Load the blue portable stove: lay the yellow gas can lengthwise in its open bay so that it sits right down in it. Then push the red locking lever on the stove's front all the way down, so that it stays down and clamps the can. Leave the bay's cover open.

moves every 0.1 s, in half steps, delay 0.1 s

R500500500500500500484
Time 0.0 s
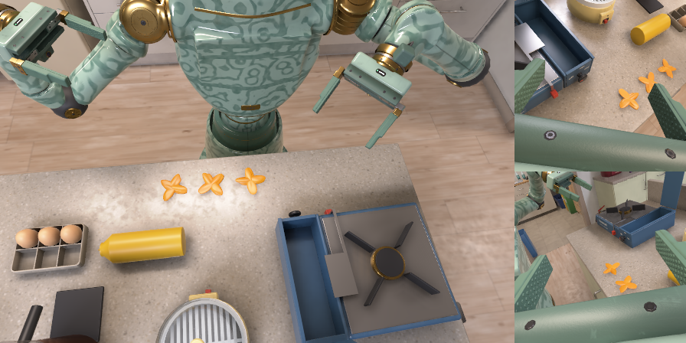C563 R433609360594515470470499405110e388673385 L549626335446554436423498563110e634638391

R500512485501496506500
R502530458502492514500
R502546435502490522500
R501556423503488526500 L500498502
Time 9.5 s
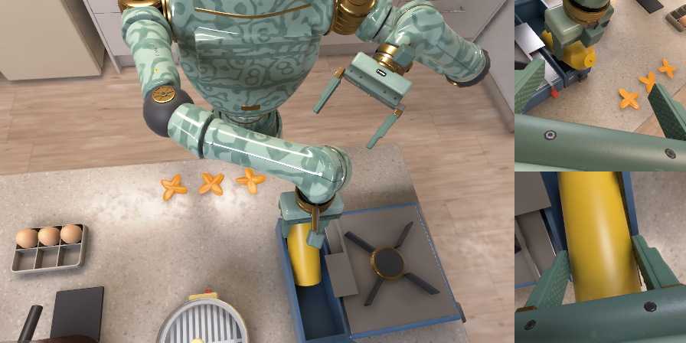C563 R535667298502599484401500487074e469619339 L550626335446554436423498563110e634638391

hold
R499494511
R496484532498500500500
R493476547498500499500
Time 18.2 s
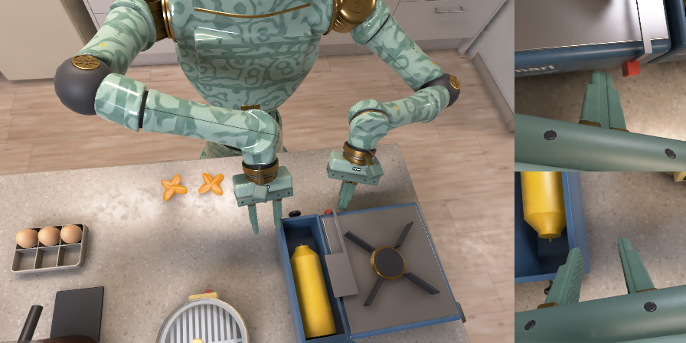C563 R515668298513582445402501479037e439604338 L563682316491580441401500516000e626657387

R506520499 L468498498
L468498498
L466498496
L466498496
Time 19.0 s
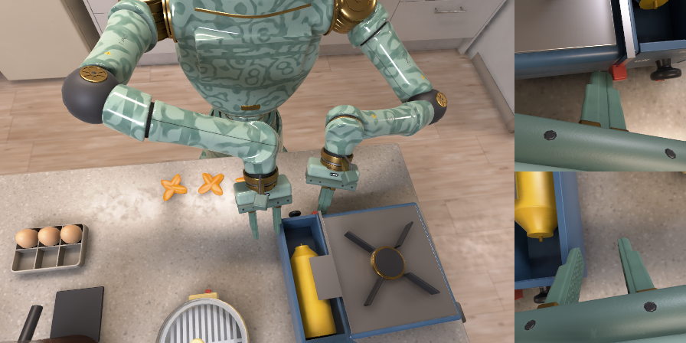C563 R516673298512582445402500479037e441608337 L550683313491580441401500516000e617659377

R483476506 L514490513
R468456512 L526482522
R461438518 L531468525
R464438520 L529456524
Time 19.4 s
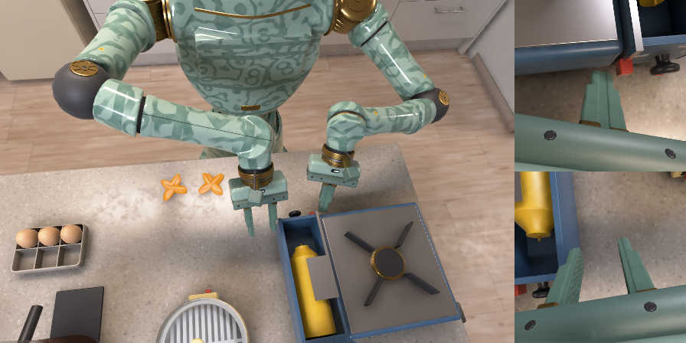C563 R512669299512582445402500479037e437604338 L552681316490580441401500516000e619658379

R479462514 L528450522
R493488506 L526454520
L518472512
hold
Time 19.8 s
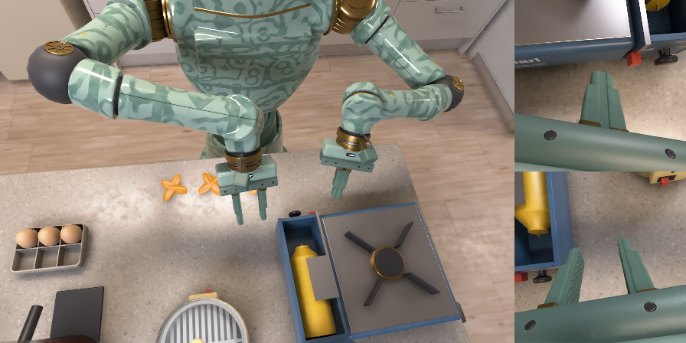C563 R507660302512582445402501479037e431600341 L558672321490580441401500516000e625651382

hold
R500498500
hold
R495494505498500500540 L503492505500500500540
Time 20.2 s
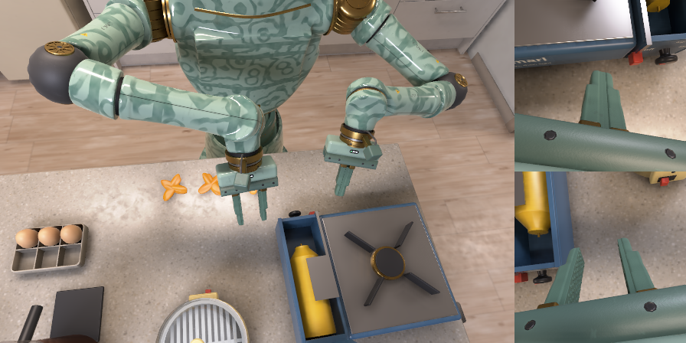C563 R507660301512582445402500479037e431600341 L559671321490580441401500516000e626650382

R481476521498500500540 L516468521500500500540
R464456538500500500531 L530444538500500500540
R459446548e456462530 L537432546500500500540
R459448548e457464532 L537432546
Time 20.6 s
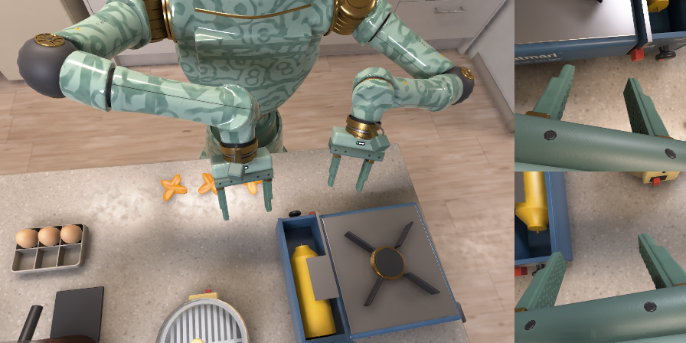C563 R504656305512582444402500479078e427596343 L562664325490580441401500516055e630645385

R463456540e458468531 L533440539
R471464530e469478524 L526452530
R482480519 L515472519
R494494508
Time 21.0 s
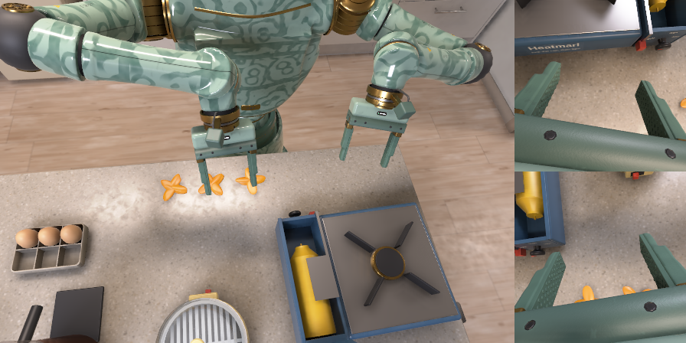C563 R496646314513582444402501479079e419590350 L569652333490580441401500516080e636635393

hold
hold
R500498500
hold
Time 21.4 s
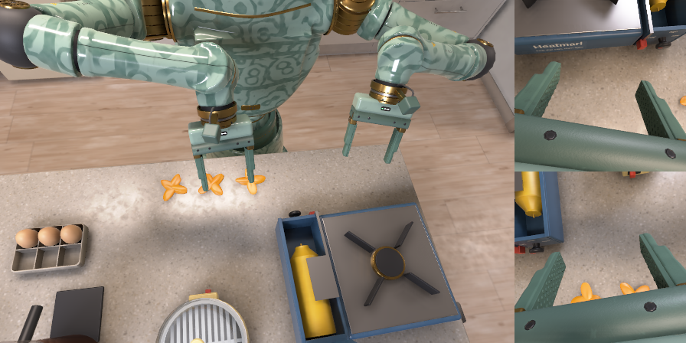C563 R495646315512582444402500479079e418589350 L570651334490580441401500516080e636635393

hold
hold
hold
hold
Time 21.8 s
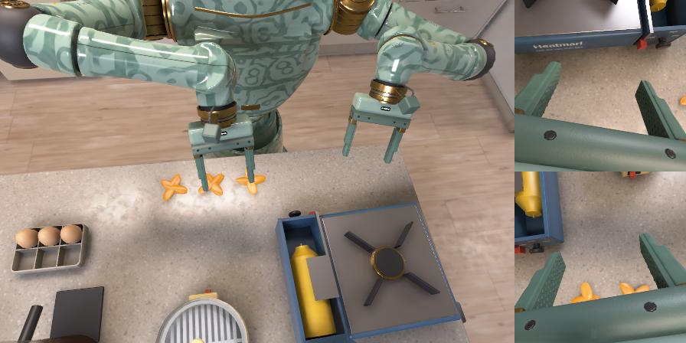C563 R495645315512582444402500479079e418589350 L570651334490580441401500516080e636635393

hold
hold
hold
hold
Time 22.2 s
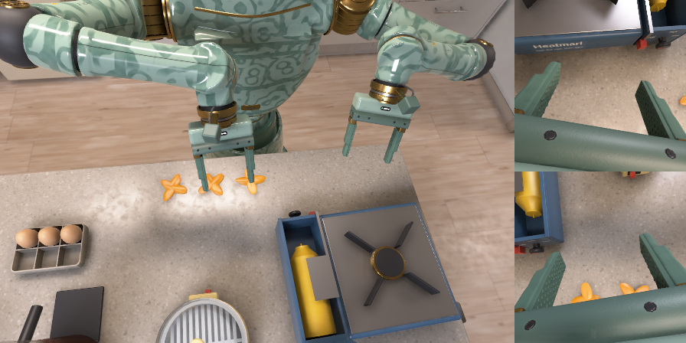C563 R495645315512582444402500479079e418589350 L570651334490580441401500516080e636635393

done
